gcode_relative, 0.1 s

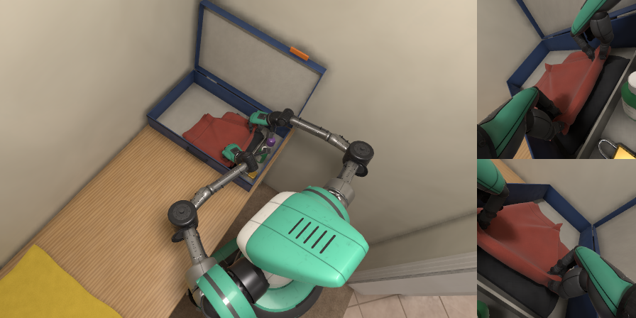R 532 -380 75, 5 1 -100, 93 37 5, 0, tips 15 33 125, 26 48 125, 5 48 126, -10 43 56, -22 42 51. L 470 -206 73, 5 -1 -100, -99 15 -5, 1, tips 14 -34 125, 20 -51 126, 2 -49 124, -10 -43 56, -22 -42 51. Base. Camera 104 269 1265, 26 -37 -89, -63 -77 14

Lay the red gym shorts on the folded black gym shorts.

T1 G91 G1 X-0.3 Y-0.3 Z-0.2 A0.0 B0.3 C0.0 S0.0
T2 G91 G1 X-0.2 Y0.1 Z-0.5 A0.0 B0.0 C0.0 S0.0
